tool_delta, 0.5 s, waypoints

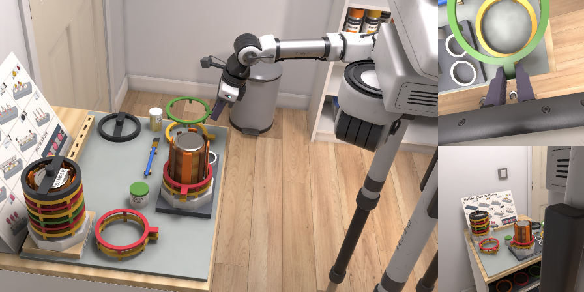R 61 887 1198, -30 95 3, 10 0 99, 15. Base. Camera 1005, 5 64 76, 100 -8 0

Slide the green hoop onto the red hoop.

R530444431490500531485
